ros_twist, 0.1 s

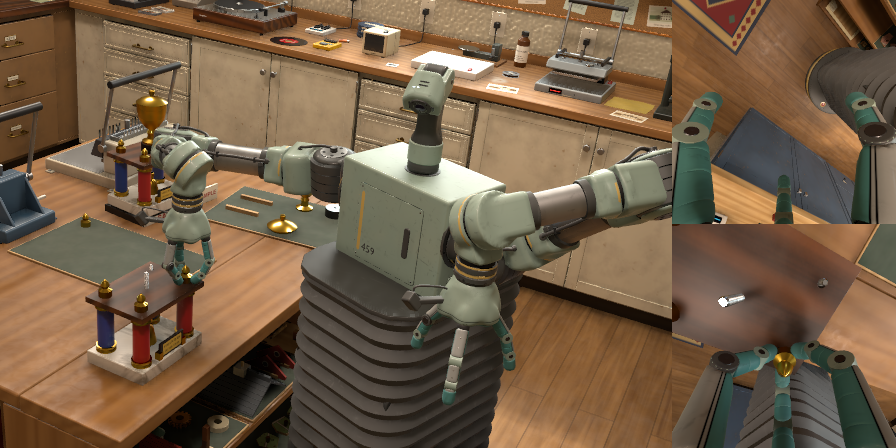R 359 -294 167, 0 0 -100, -98 -20 0, 20, tips 0 -17 146, 17 8 146, -17 7 146. L 327 365 301, 0 0 -100, 0 -100 0, 142, tips 0 82 147, 71 -41 147, -71 -41 147. Base. Camera 1268 1001 1019, -65 -64 -41, -73 68 9

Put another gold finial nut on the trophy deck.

right_twist: {linear: {x: 0.004, y: -0.003, z: -0.001}, angular: {x: -0.01, y: -0.02, z: -2.24}}
right_gripper: {position: 0.005}
right_thumb: {thumb_x: 0.000, thumb_y: 0.000, thumb_z: 0.000}
right_index: {index_x: 0.000, index_y: 0.000, index_z: 0.000}
right_middle: {middle_x: 0.016, middle_y: -0.003, middle_z: -0.014}
left_twist: {linear: {x: 0.000, y: -0.004, z: 0.001}, angular: {x: 0.00, y: 0.00, z: 0.00}}
left_gripper: {position: 0.142}
left_thumb: {thumb_x: 0.000, thumb_y: 0.000, thumb_z: 0.000}
left_index: {index_x: 0.000, index_y: 0.000, index_z: 0.000}
left_middle: {middle_x: 0.000, middle_y: 0.000, middle_z: 0.000}
cmd_vel: {linear: {x: 0.000, y: 0.000}, angular: {z: 0.00}}
